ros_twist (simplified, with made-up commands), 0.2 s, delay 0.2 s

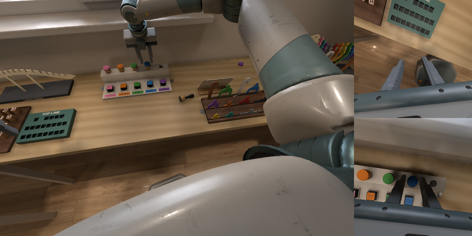R 757 -96 109, 29 -6 -96, -20 -98 0, 39. L 445 398 186, 0 0 -100, 32 -95 0, 50. Base. Camera 119 -23 548, 49 -19 -85, -35 -94 0

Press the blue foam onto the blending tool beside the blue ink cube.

right_twist: {linear: {x: 0.000, y: 0.000, z: 0.000}, angular: {x: 0.00, y: 0.00, z: 0.00}}
right_gripper: {position: 0.039}
left_twist: {linear: {x: 0.000, y: 0.000, z: 0.000}, angular: {x: 0.00, y: 0.00, z: 0.00}}
left_gripper: {position: 0.050}
cmd_vel: {linear: {x: 0.000, y: 0.000}, angular: {z: 0.00}}
